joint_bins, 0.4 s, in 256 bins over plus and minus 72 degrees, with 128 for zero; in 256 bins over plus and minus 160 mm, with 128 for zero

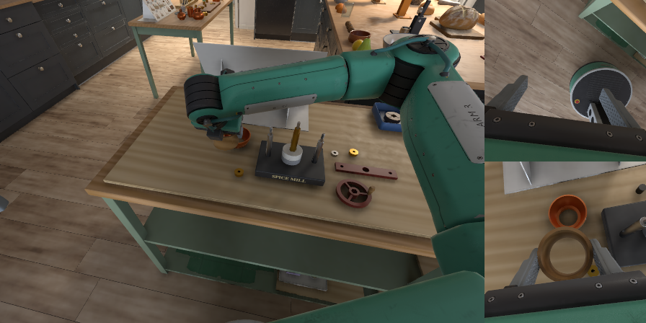R joints 100 23 -99 107 -117 93 108, 619 -71 137, 53 -23 -81, -40 -92 0, 73. L joints 98 81 -80 121 100 -104 42, 436 420 191, 0 0 -100, 0 -100 0, 110. Torso joints 534. Base. Camera 133 -14 526, 68 -15 -72, -21 -98 0

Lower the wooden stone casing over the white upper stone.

136 146 134 140 135 132 119 146 128 128 128 128 128 128 128 255 128 128 128 128
